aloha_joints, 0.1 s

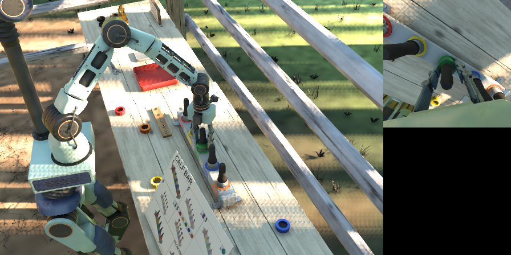R joints -26 40 -27 101 25 45 112, 530 52 102, 0 0 -100, 82 -58 0, 46. Torso joints 395. Base. Camera 309 -1188 1268, 11 75 -65, 98 -19 -5
[-0.459, 0.692, -0.477, 1.768, 0.434, 0.785, 1.951, 0.34, 0.395, 0.000, 0.000, 0.000]

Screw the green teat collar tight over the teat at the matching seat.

[-0.547, 0.730, -0.600, 1.762, 0.536, 0.825, 2.377, 0.31, 0.395, 0.000, 0.000, 0.000]
